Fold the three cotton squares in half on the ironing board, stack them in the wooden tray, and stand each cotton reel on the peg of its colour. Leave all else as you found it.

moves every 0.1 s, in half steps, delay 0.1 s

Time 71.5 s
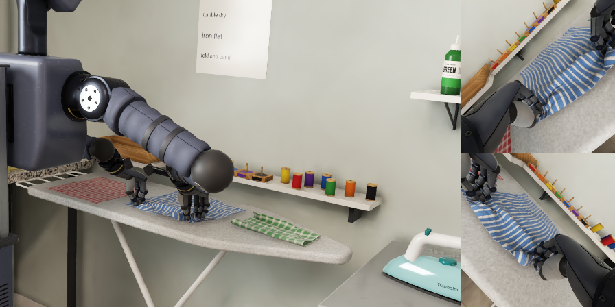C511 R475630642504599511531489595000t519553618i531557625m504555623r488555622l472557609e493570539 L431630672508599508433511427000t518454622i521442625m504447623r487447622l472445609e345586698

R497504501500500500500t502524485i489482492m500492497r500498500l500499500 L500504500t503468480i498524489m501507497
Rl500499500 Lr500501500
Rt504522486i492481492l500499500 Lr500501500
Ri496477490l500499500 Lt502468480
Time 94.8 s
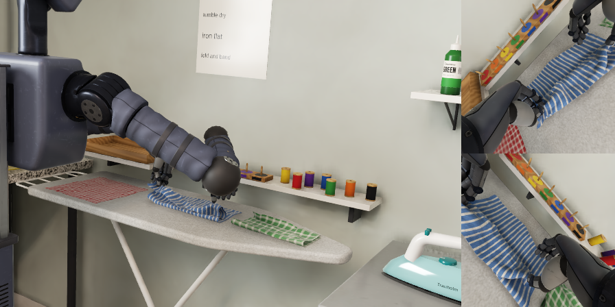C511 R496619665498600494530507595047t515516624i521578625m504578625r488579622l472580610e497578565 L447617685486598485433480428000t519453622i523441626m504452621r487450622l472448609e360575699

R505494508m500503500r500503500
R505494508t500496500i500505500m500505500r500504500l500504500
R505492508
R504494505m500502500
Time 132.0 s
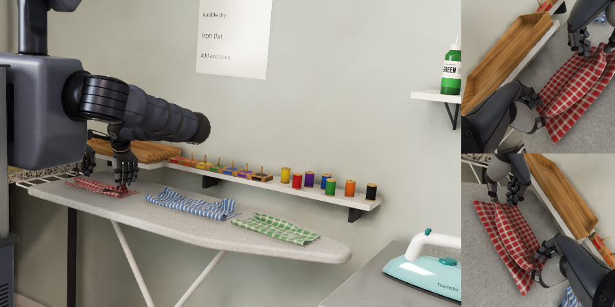C511 R411623705500600493506507600024t515527624i521566625m504566625r487567622l472569609e476562637 L372623731494600495426492433024t515472624i521434625m504434625r487433622l472431609e280560696

R502496504t500496500i500504500m500504500r500504500l500504500 L502498504501500498500t500504500i500496500m500497500r500497500l500497500
R502496504501502498500t500497500 L502496504t500503500i500496500m500497500r500497500l500496500
R502496504501502498500t500496500i500504500m500504500r500504500l500504500 L502496504501500498500t500504500i500497500m500497500r500497500l500496500
R502498504503504499500t500496500 L502496504t500504500i500497500m500496500r500497500l500496500
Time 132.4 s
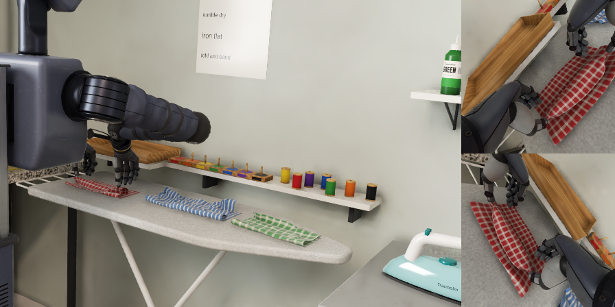C511 R412623706500600494507506600032t515523624i521571625m504571625r487571622l472573609e476561637 L373623732495600495426493433032t515477624i521429625m504430625r487429622l472427609e280560696

R503496502t500496500i500504500m500504500r500504500l500504500 L503496502501500498500t500504500i500497500m500496500r500497500l500497500
R503496502502502501500t500497500m500503500 L503496502504500498500t500504500i500496500m500496500r500496500l500497500
R502494504503504499500t500496500i500504500m500504500r500504500l500504500 L503494502504500498500m500497500r500496500l500497500
R502494504503504499500m500503500 L502494504502500497500t500503500i500497500m500497500r500496500l500496500
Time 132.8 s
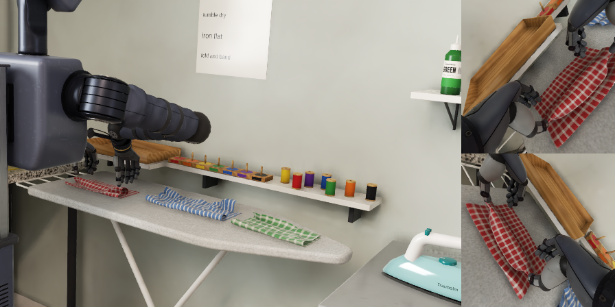C511 R412622707500600496509504599041t514519624i521575625m504575625r487576622l472578609e476561637 L374622732496600497426495433042t514481624i521425625m504425625r487425622l472423610e280560696

R502494504503504499500t501496500i500504500m500503500r500504500l500504500 L501494506t501504500i500497500m500497500r500497500
R502496504503504499500t501496500m500503500 L501496506501500498500t501504500i500496500m500496500r500497500l500497500
R502496504503504499500t500496500i500504500m500504500r500503500l501503500 L504494505504500498500t500503500r500497500l501497500
R504494505503504499500t500496500r500503500l501503500 L505494503504500498500t500504500i500496500m500497500r500496500l501496500
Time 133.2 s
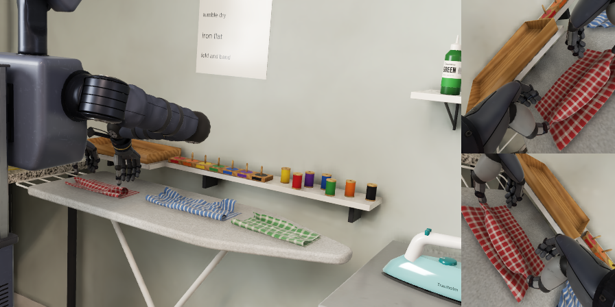C511 R413621708500600498513502599050t515514624i521579625m504579625r487580622l472582609e476561638 L374621734498600498426498433050t515485624i521421625m504420625r487420622l472418610e280560696

R503494502503504499500m500502500 L502494504502500497500m500498500
R502496501502504501500t500499500l500501500
hold
hold
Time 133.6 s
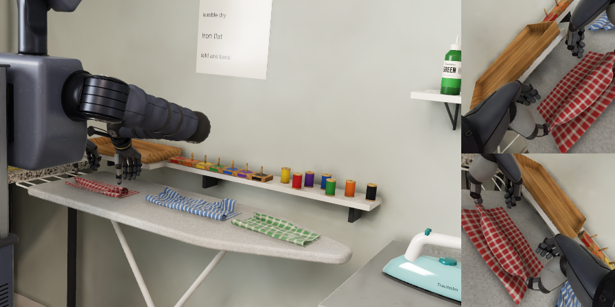C511 R413620708500600500516500599055t515511624i521581625m504582625r487582622l473585609e476561638 L375620734500600500426500433056t515489624i521418625m504418625r487417622l473415610e280560696

R507490493e507502493 L499494497504498498500
R514478485 L496488495506498494500
R519470481 L495482492507498493500
R521464478 L497480491508498491500
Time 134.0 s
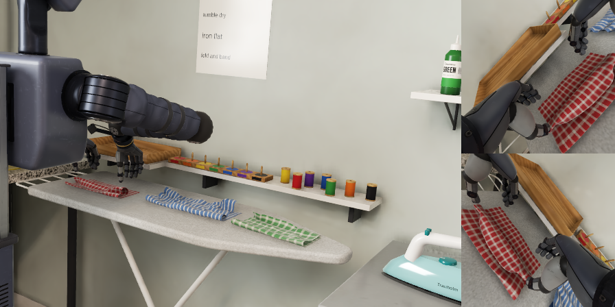C511 R415617706500600500516500599055t515511624i521581625m504582625r487582622l473585609e478561636 L374618734503600503427504432056t515489624i521418625m504418625r487417622l473415610e278559695

R525462476 L495480492509498489500
R528464475 L497480493509498489500
R532468473 L498482492509498489500
R534472470 L499484490509498489500
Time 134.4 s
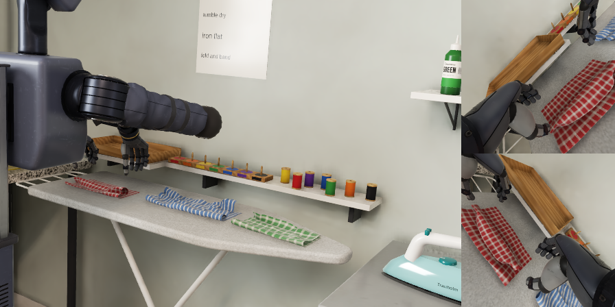C511 R421609701500600500516500599055t515511624i521581625m504582625r487582622l473585609e484556632 L374614733510599510428514432056t515489624i521418625m504418625r487417622l473415610e274557692

R538480467 L498490492511498490500
R541488467 L499496490510498492500
R545494465 L502500489508500491500
R547496464 L505500489509500489500
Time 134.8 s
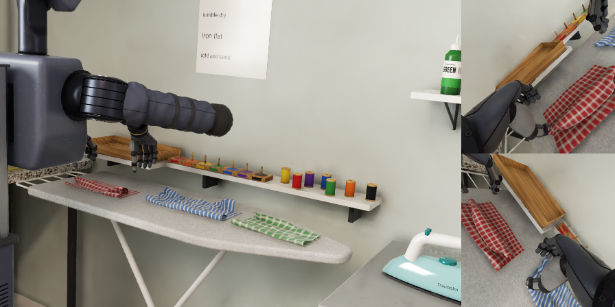C511 R431605693500600500516500599055t515511624i521581625m504582625r487582622l473585609e493553621 L374612731518597518431526433056t515489624i521418625m504418625r487417622l473415610e271557688

R548496462500502500500 L506500487509498489500
R550496463 L508498484509500489500
R555496464500504500500 L509500482510500492500
R556498465t500501500m500499500r500499500l500499500 L512500482510500492500
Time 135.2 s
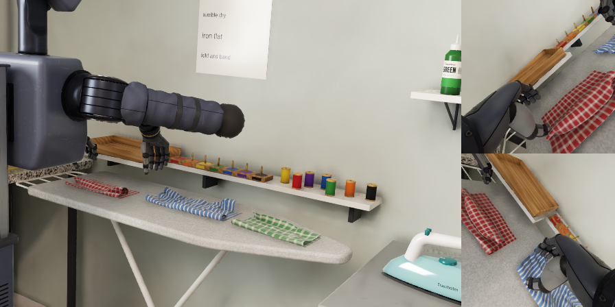C511 R440604686500600500517500599055t515511624i521581625m504582625r487582622l473585609e499551612 L376611728525594524433535434056t515489624i521418625m504418625r487417622l473415610e269558687

R556498465500504500500 L514500483508500491500
R559498464501504498500 L515500481508498491500
R559498464501504498500 L516502479508498491500e504514501
R559498464500506500500i500499500 L517500478508500491500e507516500
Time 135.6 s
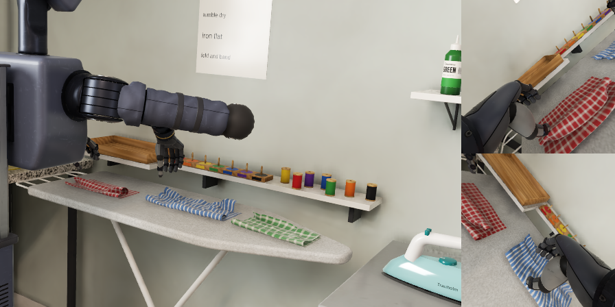C511 R453604678500600501520499598054t515512624i521581625m504581625r487582622l473584609e505550597 L379611724531590531436543436056t515489624i521418625m504418625r487417622l473415610e269561685

R560498467500506500500 L520498477507500493500
R560498470500504500500 L521500478506500494500
R557498470500506500500 L520502480506500494500
R557498470500506500500t500501500 L520502480505500496500
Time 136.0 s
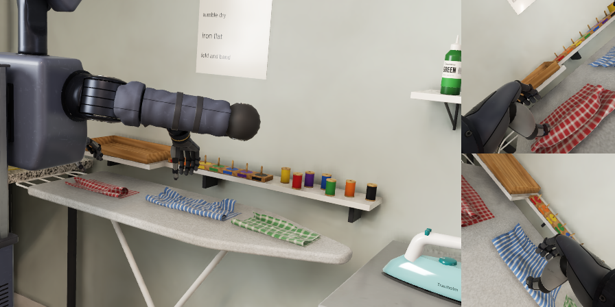C511 R468603670500600501525499597053t515512624i521581625m504581625r487582622l473584609e508547579 L384611719536586536439551439056t515489624i521418625m504418625r487417622l473415610e272567685

R553500473500504500500 L520500480505500496500
R551500476500506500500 L519500479505500496500
R549500477500506500500 L519500481
R545500479500504500500 L518500483502500497500
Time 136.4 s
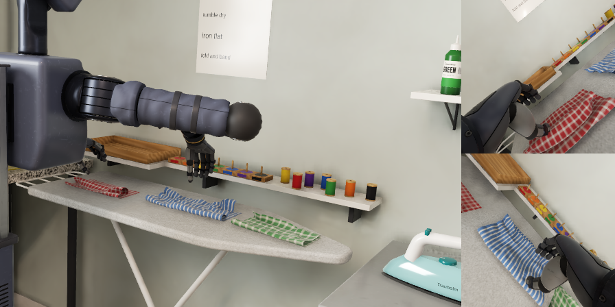C511 R478603665500600502528499596053t515513624i521581625m504581625r487582622l473584609e508546570 L388611715538584539441554441056t515489624i521418625m504418625r487417622l473415610e274572685

R540500483501504498500 L517502485502500497500
R531500485 L513502487
R518500490500502500500
L501498498
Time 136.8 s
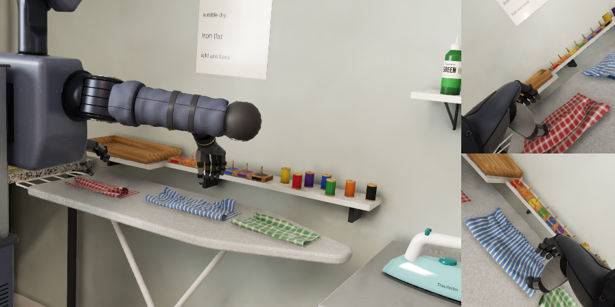C511 R486603661500600502530498595053t515513624i521581625m504581625r487582622l473584609e507544561 L391611712539583540441556441056t515489624i521418625m504418625r487417622l473415610e277576685

hold
hold
hold
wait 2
R498498499
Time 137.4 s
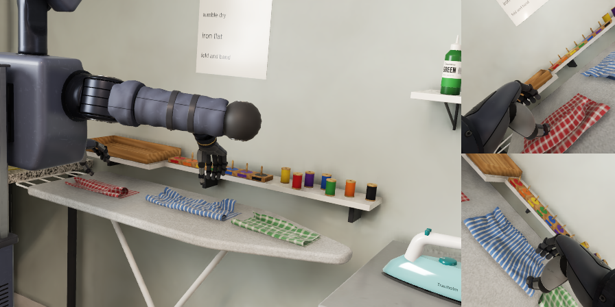C511 R486603661500600502531498595053t515513624i521581625m504581625r487582622l473584609e507544561 L391611712539583539441556441056t515489624i521418625m504418625r487417622l473415610e277576685

hold
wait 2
L500510500
L501520498
L499526497
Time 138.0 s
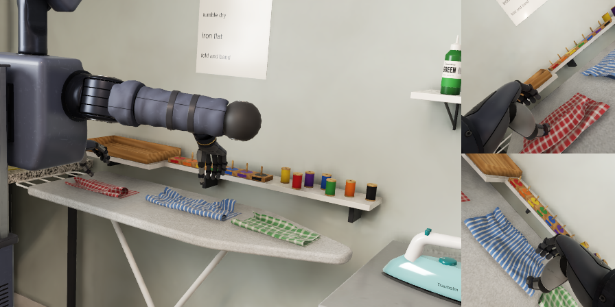C511 R486603661500600502531498595053t515513624i521581625m504581625r487582622l473584609e507544561 L391613712539583540441556441056t515489624i521418625m504418625r487417622l473415610e277576685

L498530499
L498532499e502508497
L498530499
L499526497
